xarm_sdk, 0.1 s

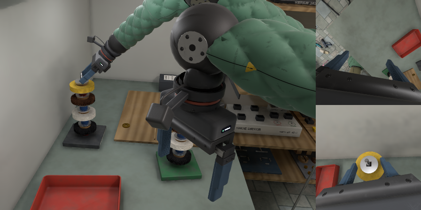R 654 -910 305, 62 -34 -71, -48 -88 0, 68. L 826 -125 475, 0 0 -100, 0 -100 0, 110. Base. Camera 1091 112 777, -56 -68 -48, -79 61 6
right.set_servo_cartesian([654.4, -910.3, 304.9, 179.9, -45.1, -28.6])
right.set_gripper_position(523)
left.set_servo_cartesian([825.7, -124.9, 474.6, -179.8, 0.1, 0.0])
left.set_gripper_position(850)
base.move(0.0, 0.0, 0.0)

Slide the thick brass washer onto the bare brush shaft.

right.set_servo_cartesian([628.9, -896.3, 330.9, 180.0, -44.9, -28.6])
left.set_servo_cartesian([825.4, -124.6, 474.8, -179.9, 0.1, 0.1])
